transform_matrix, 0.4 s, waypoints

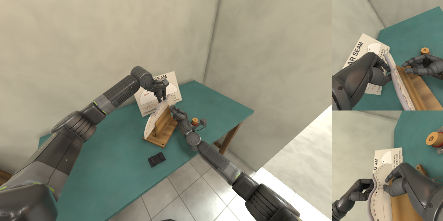R 633 127 153, 34 86 37, 91 -20 -38, 1, tips 15 36 124, 16 59 126, 7 44 74, -10 40 66, -21 39 59. L 651 187 175, -1 -11 -99, -98 20 -2, 1, tips 15 -35 124, 16 -58 125, 7 -44 74, -10 -40 66, -21 -39 59. Base. Head 14 35. Camera 123 23 579, 73 20 -65, 25 -97 -2
right matrix: 0.252 0.905 0.341 0.633 -0.466 -0.195 0.863 0.127 0.848 -0.377 0.373 0.153; gripper: 0.001; thumb: 0.015 0.036 0.124; index: 0.016 0.059 0.126; middle: 0.007 0.044 0.074; ring: -0.010 0.040 0.066; little: -0.021 0.039 0.059
left matrix: -0.203 -0.979 -0.005 0.651 -0.974 0.202 -0.105 0.187 0.104 -0.016 -0.994 0.175; gripper: 0.001; thumb: 0.015 -0.035 0.124; index: 0.016 -0.058 0.125; middle: 0.007 -0.044 0.074; ring: -0.010 -0.040 0.066; little: -0.021 -0.039 0.059
base: 0.000 0.000 0.000
head: 0.249 0.618

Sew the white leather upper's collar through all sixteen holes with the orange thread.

right matrix: 0.252 0.906 0.341 0.633 -0.466 -0.195 0.863 0.128 0.848 -0.377 0.373 0.153; index: 0.015 0.059 0.126; middle: 0.007 0.044 0.073
left matrix: -0.203 -0.979 0.004 0.651 -0.975 0.202 -0.088 0.185 0.086 -0.021 -0.996 0.175; gripper: 0.002; index: 0.016 -0.059 0.125; little: -0.022 -0.039 0.059
